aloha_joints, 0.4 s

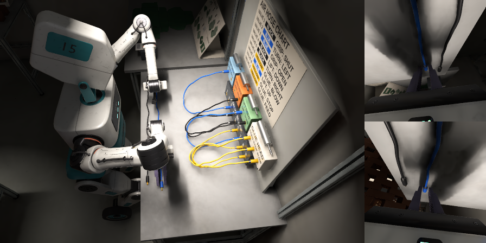R joints 121 17 -130 126 -77 95 3, 317 -268 19, 0 -71 -71, 100 1 0, 22. L joints 125 32 -139 134 -87 95 -2, 311 348 20, -1 71 -70, -100 -1 0, 22. Torso joints 247. Base. Camera 374 -655 1037, 6 58 -82, 100 -10 0
[2.180, 0.558, -2.433, 2.330, -1.525, 1.661, -0.028, 0.17, 2.104, 0.298, -2.277, 2.202, -1.345, 1.653, 0.061, 0.17, 0.247, 0.000, 0.000, 0.000]

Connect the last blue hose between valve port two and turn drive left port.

[2.157, 0.571, -2.422, 2.327, -1.538, 1.674, -0.027, 0.17, 2.095, 0.294, -2.282, 2.201, -1.352, 1.647, 0.067, 0.17, 0.248, 0.000, 0.000, 0.000]
